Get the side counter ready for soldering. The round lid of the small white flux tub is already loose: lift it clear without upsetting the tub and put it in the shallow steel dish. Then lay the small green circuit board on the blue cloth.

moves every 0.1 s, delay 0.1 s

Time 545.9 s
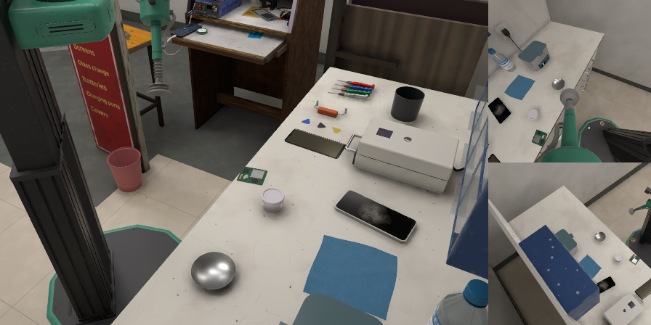C539 R460592405506575434400503494040e420472467

hold
R500502500
R500507500e500507500
R501514499e499514500
R500520499e500521500
R500525500e503523499
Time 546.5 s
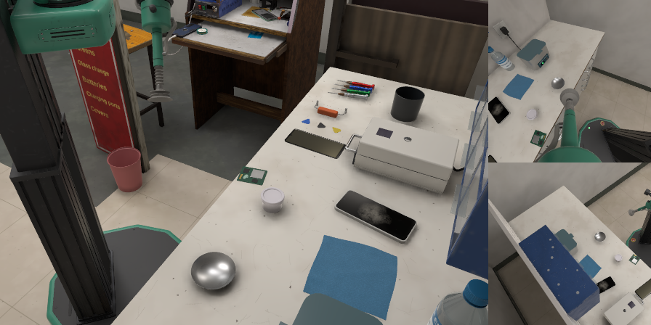C539 R460597405506575434400503494040e421477466

R500527500e504524498
R501526500e503524499
R501522499e500522500
R500521500e498521501
R500521500e499522500
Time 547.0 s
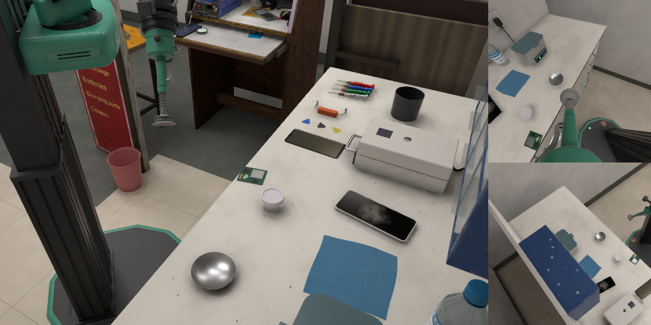C539 R460610405506575434400503494040e422489466

R500522500e499522500
R500523499e500522500
R500523499e500523500
R500523500e500523500
R500520500e498521501
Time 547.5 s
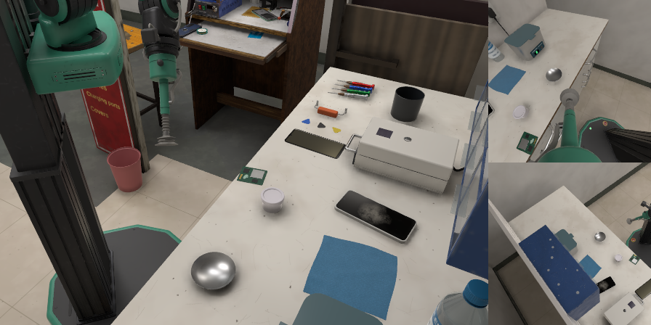C539 R460622405506575434400503494040e422501466

R500516500e495519502
R500509499e495513502
hold
hold
hold
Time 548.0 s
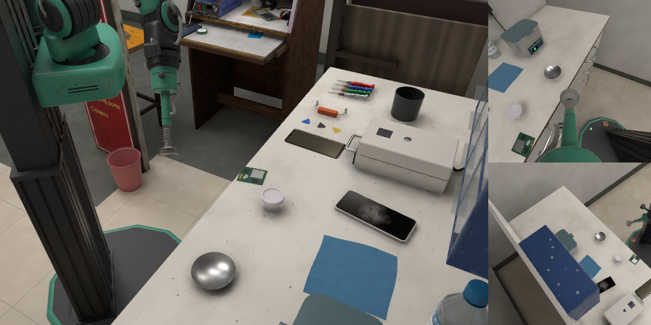C539 R460627405506575434400503494040e420507467

hold
hold
R507503501501498500500
R515505503503496500500
R525507505506494498500
R532509506510493495500
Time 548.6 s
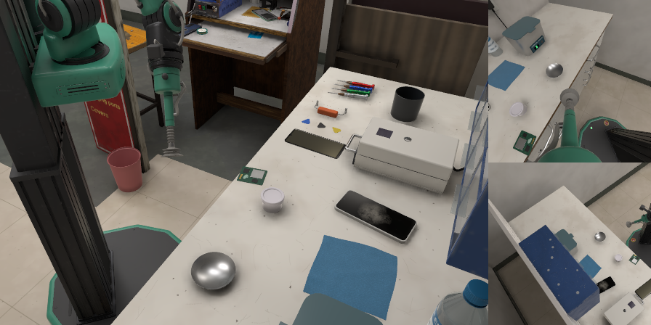C539 R464628406508577436401503490040e422507466

R535511506514493494500
R536512507515493494500
R538513507516493494500
R536513507515493495500
R529509505512494496500
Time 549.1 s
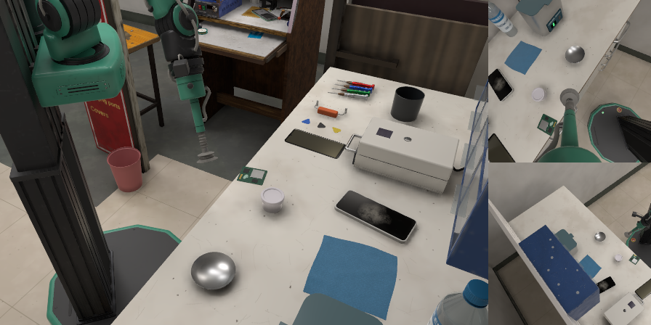C539 R483634409523588459403516481040e429509459

R520507503508496497500
R516505503506497497500
R514505503505497498500
R514505503505497498500
R517507503506497498500
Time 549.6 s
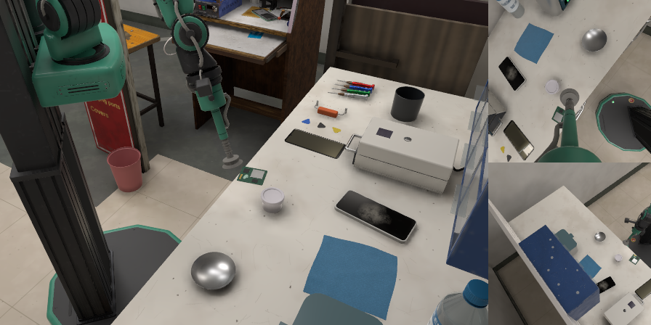C539 R493638411529592473405523477040e434511454

R522509504506497499500
R522510505504497500500
R516508505502497500500
R509505504
R504503502
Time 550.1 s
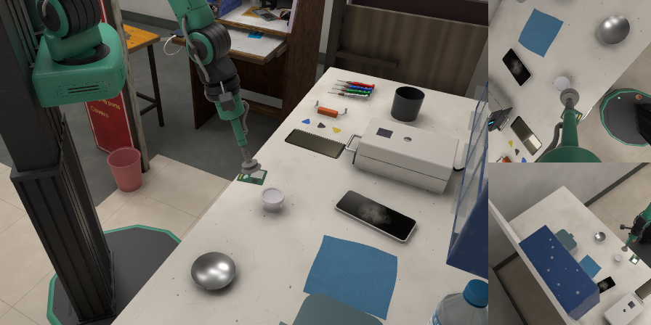C539 R502642413531593481407525474040e440516451

R502501501
hold
hold
hold
R506507496501500501500
R513515493502499502500
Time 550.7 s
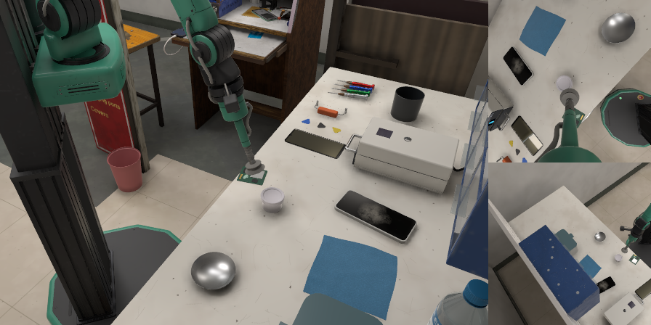C539 R504643413531593481407526474040e442517451

R519523490502499504500
R521526488503500505500
R517522491
R510515494501500501500
R505510497
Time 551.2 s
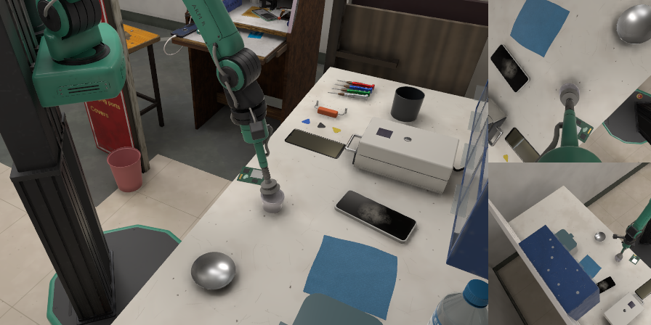C539 R513654408525596485405521475040e452529445

R504507498
R503506498
R502506499
hold
R499502500
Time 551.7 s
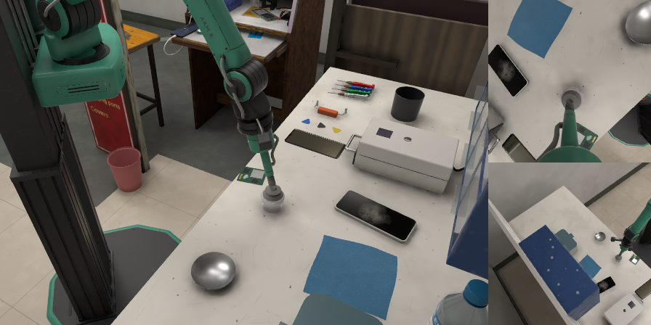C539 R515658407525596485406521474040e454532443

R499501500500500500460
hold
hold
hold
hold
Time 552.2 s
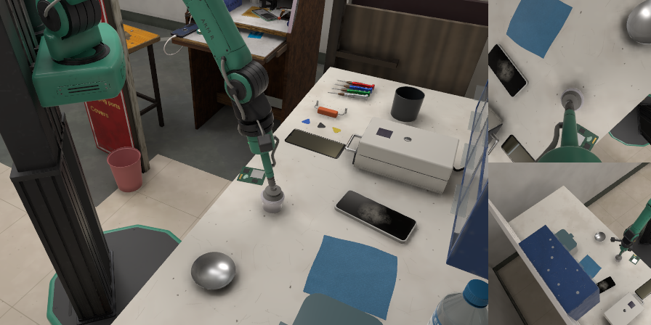C539 R515658407525596485406520474000e454532443

hold
hold
hold
hold
hold
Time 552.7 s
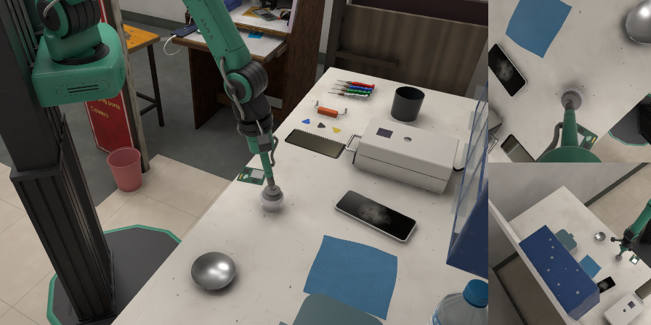C539 R515658407524596485405520474000e454532443

R502500499
hold
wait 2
R501497500
R500493499
R497487494499501499500
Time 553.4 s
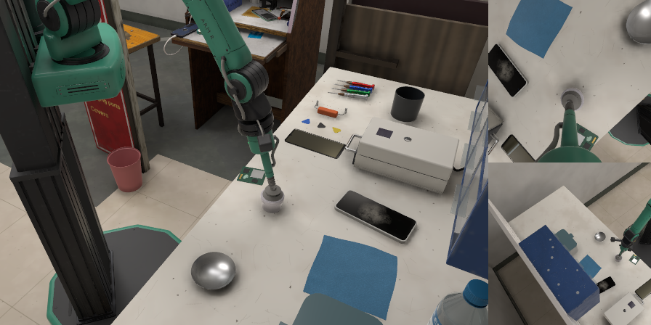C539 R515657407525596485405520474000e454531444

R491484487500503500500
R483486474500507500500
R477491463500510500500
R472496457500511500500
R472498456500511501500
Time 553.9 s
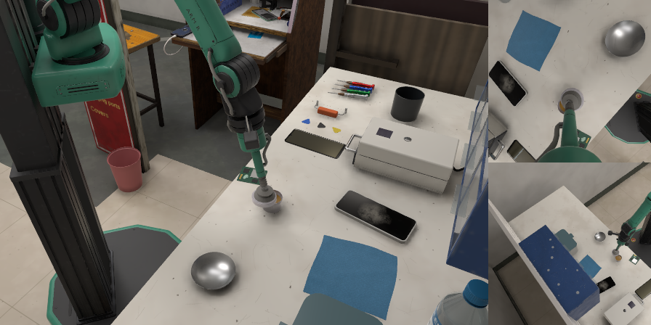C539 R507651395523596483403521485000e447528438

R471500456500511501500
R471501456500511501500
R471503456499511501500
R473505458499510501500
R477509464499509500500
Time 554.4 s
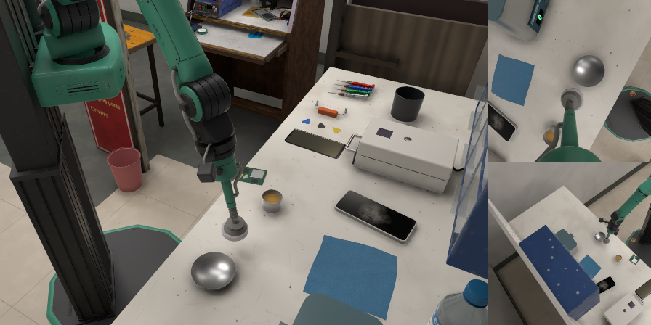C539 R491651372518596480402519504000e441531428

R482512472500507500500
R489512483499504500500
R495509491499502500500
R498506496
R500504498
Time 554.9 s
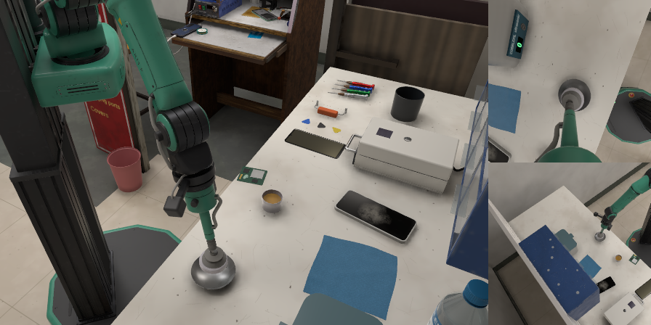C539 R484656361516596478403519513000e439536422

hold
hold
hold
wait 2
R500506499
R500512499
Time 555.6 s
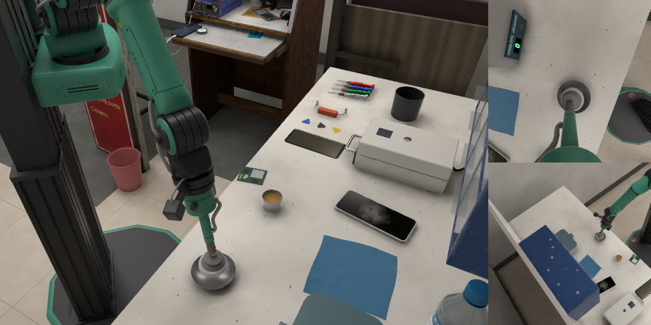C539 R484657361516596478403519513000e440537422

R500514499
R501511499
R501507500
R501505500500500500530
R501502500
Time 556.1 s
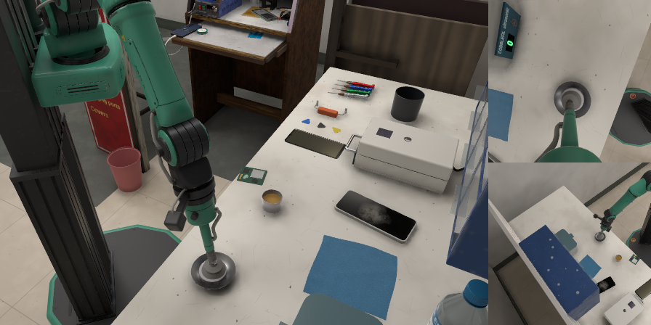C539 R484663361516596478403519513000e441541420

hold
hold
R500501501
hold
hold
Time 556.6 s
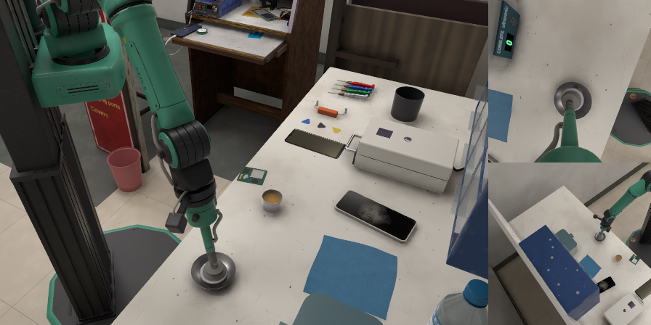C539 R484663360516596478403519513040e441541420

R498497503
R497493504
R496483506
R495473508499500499500
R496462515497499498500
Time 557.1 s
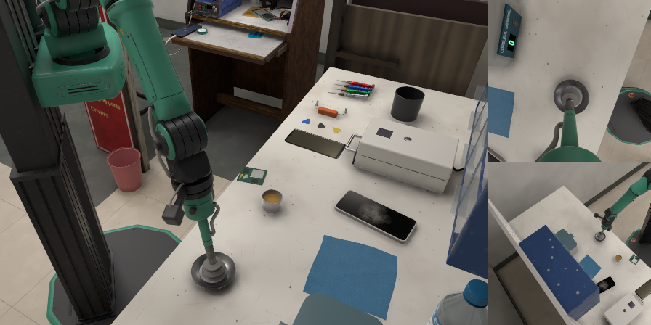C539 R483657362516596478403520513040e439535423

R497459524496498497500
R501467537494495495500
R504480548492493494500
R506491555492491493500
R507496556492490492500
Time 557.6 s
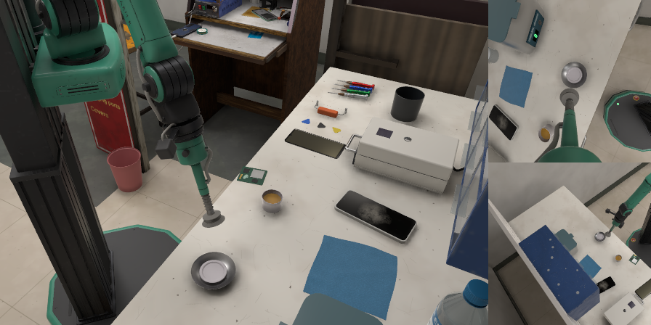C539 R484643383528591469405530500040e433517439

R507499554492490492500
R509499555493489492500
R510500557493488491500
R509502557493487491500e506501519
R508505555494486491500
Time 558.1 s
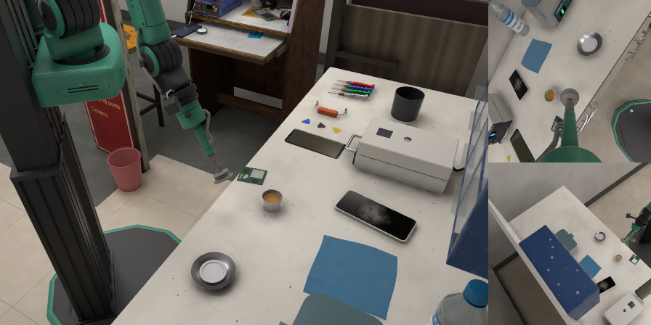C539 R488643412548580464412542477040e434513451

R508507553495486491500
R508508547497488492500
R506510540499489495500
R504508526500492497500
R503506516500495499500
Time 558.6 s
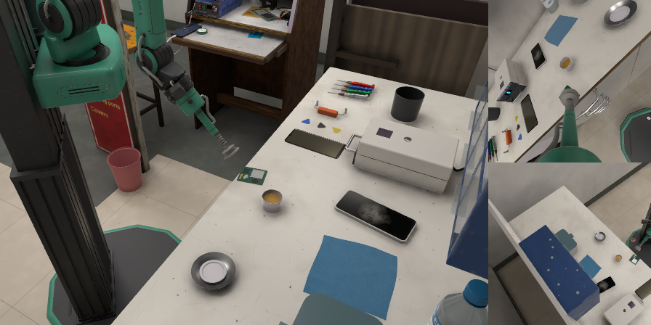C539 R491648435563572471424549457040e443519457

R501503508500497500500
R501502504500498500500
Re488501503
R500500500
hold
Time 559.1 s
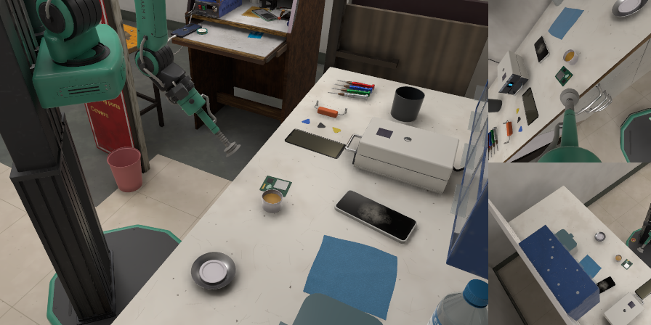C539 R491649437564572472425549455040e445520457

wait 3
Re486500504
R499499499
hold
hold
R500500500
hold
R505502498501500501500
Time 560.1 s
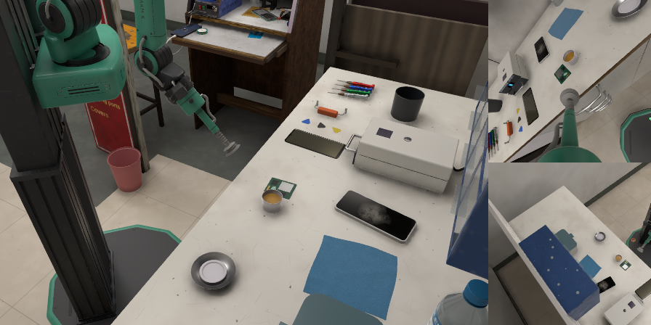C539 R491648437564572472425549455040e445520457

R514506493502500503500
R523511488503500507500
R529514484505501512500
R532515483506501515500
R533515483507501516500
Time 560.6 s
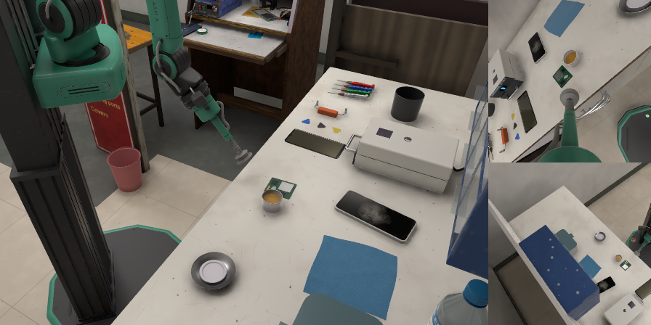C539 R502653432554581476419542458040e448522455

R532515484507500516500
R531515484507500515500
R526515486506501512500
R517514490
R510512494501500502500
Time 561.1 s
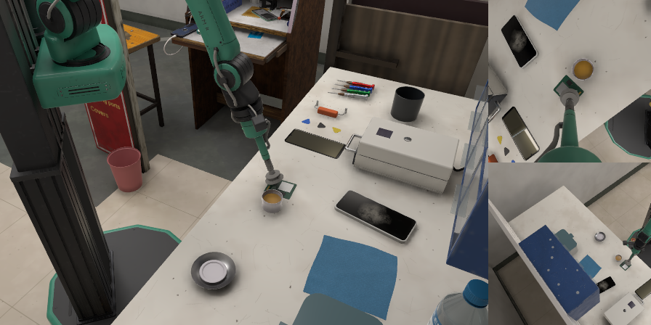C539 R518662424532594486410525463040e457532451

R506509497
R505506498
R503506498
R501505499
hold
